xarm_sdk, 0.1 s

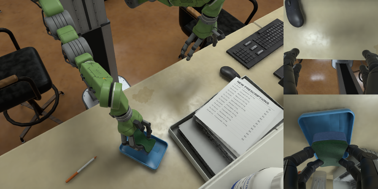R 757 -155 76, 38 17 -91, -40 91 0, 43, tips 18 -31 147, 18 27 148, -18 25 148, -18 -26 148. L 580 263 175, 0 0 -100, 0 -100 0, 126, tips 18 74 147, 18 -74 147, -18 -74 147, -18 74 147. Camera 993 -305 845, -44 29 -85, 55 84 0
right.set_servo_cartesian([756.7, -154.9, 75.6, 179.7, 25.0, -156.3])
right.set_gripper_position(287)
right.move_thumb(18.4, -31.3, 147.4)
right.move_index(18.4, 27.4, 147.8)
right.move_middle(-18.4, 24.8, 147.7)
right.move_ring(-18.4, -25.7, 147.9)
left.set_servo_cartesian([579.6, 262.8, 175.1, -180.0, 0.0, 0.0])
left.set_gripper_position(850)
left.move_thumb(18.4, 74.0, 146.6)
left.move_index(18.4, -74.1, 146.5)
left.move_middle(-18.4, -74.1, 146.5)
left.move_ring(-18.4, 74.1, 146.5)

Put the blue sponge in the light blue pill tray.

right.set_servo_cartesian([763.3, -154.3, 62.8, 180.2, 25.2, -156.1])
right.set_gripper_position(184)
right.move_thumb(18.4, -27.1, 146.7)
right.move_index(18.4, 19.2, 146.7)
right.move_middle(-18.4, 19.2, 146.5)
right.move_ring(-18.4, -19.6, 146.7)
left.set_servo_cartesian([579.4, 262.8, 175.1, -179.9, 0.0, 0.0])
